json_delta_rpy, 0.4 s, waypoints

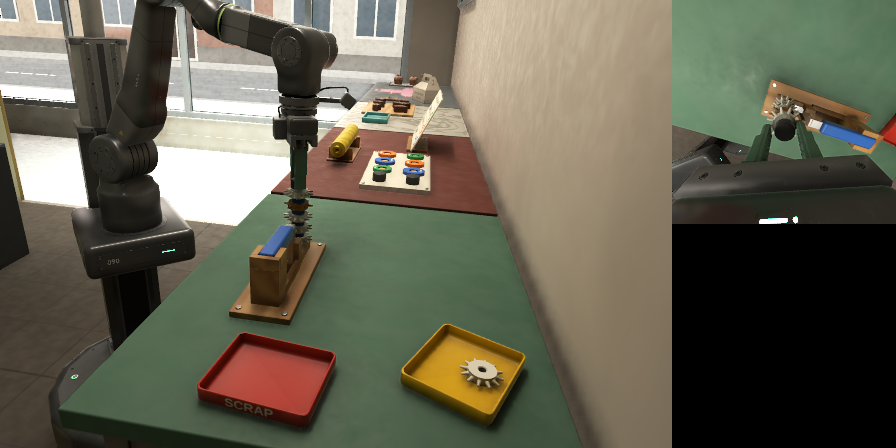R 554 221 1009, 0 0 -100, 95 -31 0, 36. Base. Camera 1307 -181 1277, -77 50 -38, 53 85 4

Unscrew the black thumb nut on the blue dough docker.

{"arm": {"position": {"x": 0.1, "y": -0.1, "z": 0.0}, "rotation": {"roll": -0.1, "pitch": 0.0, "yaw": -51.6}}}
